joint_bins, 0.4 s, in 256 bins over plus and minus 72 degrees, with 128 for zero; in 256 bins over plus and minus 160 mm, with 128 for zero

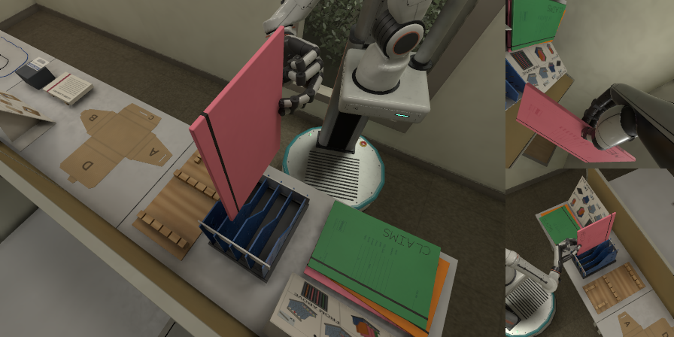R joints 67 7 133 -49 -113 -13, 490 -285 460, 96 -27 7, 27 96 4, 2, tips 21 54 176, 34 77 178, 9 78 178, -15 61 79, -31 60 72. Torso joints 564. Base. Camera 897 -220 874, -47 -17 -86, -26 97 -5

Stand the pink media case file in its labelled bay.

126 136 131 128 132 113 0 128 128 128 128 128 128 128 128 128 128 128 128 128 128 128 128 128 128 128
